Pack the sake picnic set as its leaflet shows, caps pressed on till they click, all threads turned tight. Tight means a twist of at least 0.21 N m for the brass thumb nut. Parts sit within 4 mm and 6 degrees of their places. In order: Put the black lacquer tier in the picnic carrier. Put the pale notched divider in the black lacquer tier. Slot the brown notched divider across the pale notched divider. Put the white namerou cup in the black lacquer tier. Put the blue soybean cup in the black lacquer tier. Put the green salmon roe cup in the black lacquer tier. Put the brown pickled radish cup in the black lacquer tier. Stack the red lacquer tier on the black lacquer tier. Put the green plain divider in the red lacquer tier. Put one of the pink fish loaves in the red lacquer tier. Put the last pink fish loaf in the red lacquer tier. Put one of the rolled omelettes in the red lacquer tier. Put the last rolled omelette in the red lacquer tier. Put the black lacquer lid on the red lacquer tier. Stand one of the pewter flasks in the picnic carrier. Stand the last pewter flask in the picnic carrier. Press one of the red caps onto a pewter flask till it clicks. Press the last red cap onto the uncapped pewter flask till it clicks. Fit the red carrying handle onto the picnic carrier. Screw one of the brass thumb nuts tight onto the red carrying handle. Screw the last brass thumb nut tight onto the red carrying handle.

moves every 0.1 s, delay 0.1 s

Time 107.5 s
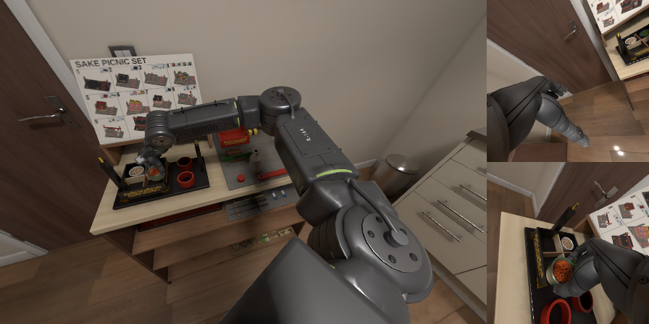C542 R421599347501600500411501545031t512510604i512569605m505538553r492535547l482534543e520546345 L371543243500600500568500426080t513510603i518411604m503410605r489410602l476412586e406519155 E458543

R441501497
R450506497
R467513498
R482517499
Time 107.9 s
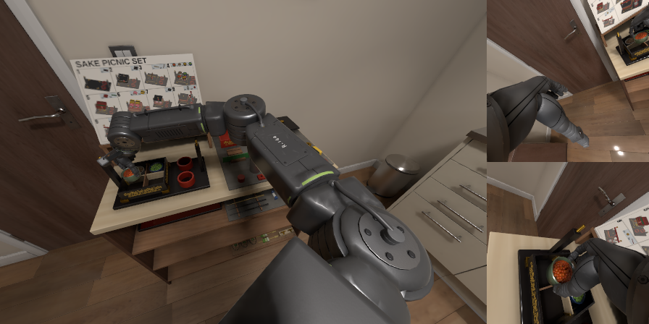C542 R402600346501600500411501545031t512510604i512569605m505538553r492535547l482534543e500548339 L372543243500600500568500426080t513510603i518411604m503410605r489410602l476412586e406519155 E458543

R494514501
R500508501
hold
hold
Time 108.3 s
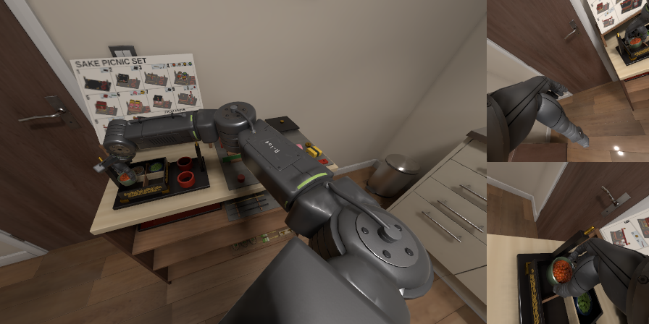C542 R398604346500600500411500545031t512510604i512569605m505538553r492535547l482534543e495552336 L372543243500600500568500426080t513510603i518411604m503410605r489410602l476412586e406519154 E458543

hold
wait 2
R502507501499500501500
R502514501498500502500e499508501
R502521501e498511501
